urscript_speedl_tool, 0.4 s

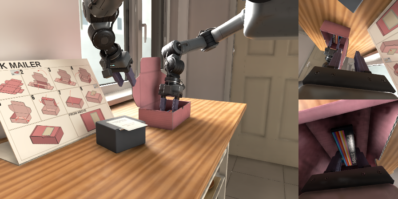R 82 259 988, -14 95 -28, 89 0 -46, 44. L -81 107 849, 30 75 60, -92 7 37, 40. Base. Camera 1034, 0 20 98, 100 0 0

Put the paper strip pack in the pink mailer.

speedl(in_tool([0.002, -0.001, 0.000, 0.00, 0.00, 0.00]), a=5) # right
rq_move(97) # right
speedl(in_tool([0.000, 0.000, 0.000, 0.00, 0.00, 0.00]), a=5) # left
rq_move(145) # left
set_base([0.000, 0.000, 0.000])
